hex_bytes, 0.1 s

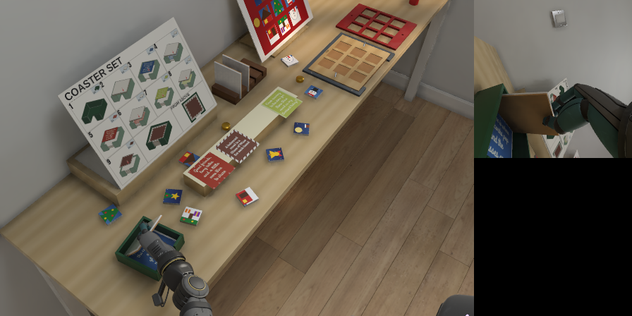R -217 996 609, -24 60 76, -60 -71 37, 1, tips 12 31 104, 18 43 105, 5 46 105. Base. Camera 1094, 0 76 65, 100 0 0

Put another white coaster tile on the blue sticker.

80A7EC80984387E78CFFF7D777283A80E869828807839819800800800
